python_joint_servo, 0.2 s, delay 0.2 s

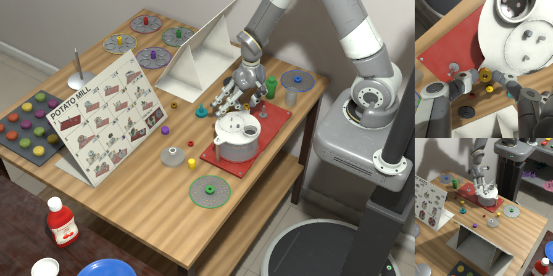R joints -6 29 -11 127 6 29 -77, 476 -27 142, 0 0 -100, 59 81 0, 22, tips 0 -21 176, 30 128 154, 0 24 179, -30 118 162. Torso joints 893. Camera -149 1188 1373, 38 -58 -72, -84 -55 0
arm.servo_j([-0.105, 0.503, -0.189, 2.221, 0.098, 0.503, -1.336])
arm.gripper.move(0.022)
arm.move_thumb(0.000, -0.021, 0.176)
arm.move_index(0.030, 0.128, 0.154)
arm.move_middle(0.000, 0.024, 0.179)
arm.move_ring(-0.030, 0.118, 0.162)
torso.move(0.893)

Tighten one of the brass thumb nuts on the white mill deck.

arm.servo_j([-0.312, 0.535, -0.417, 2.218, 0.341, 0.547, -0.687])
arm.gripper.move(0.007)
arm.move_thumb(0.000, -0.010, 0.172)
arm.move_index(0.030, 0.129, 0.153)
arm.move_middle(0.000, 0.014, 0.176)
arm.move_ring(-0.030, 0.123, 0.158)
